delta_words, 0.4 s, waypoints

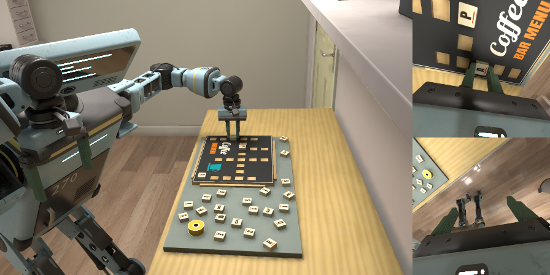R -306 370 618, 0 100 0, -47 0 -88, 110. L 63 657 1361, -1 100 1, -99 -1 14, 26. Base. Camera 1505, -3 44 90, 100 7 0

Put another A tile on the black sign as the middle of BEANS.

R right 0 L down 2 open 15 B500500500
